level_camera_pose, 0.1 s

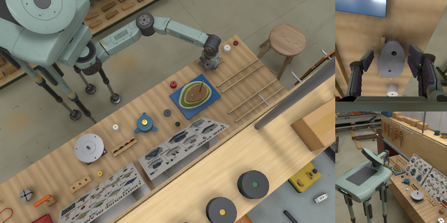R 256 1379 752, 10 99 8, -69 1 73, 74. Base. Camera 1412, 1 95 32, 100 -1 0
R564845438510599508431501573074 B500500500

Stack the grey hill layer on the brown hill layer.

R564845438510599508431501573048
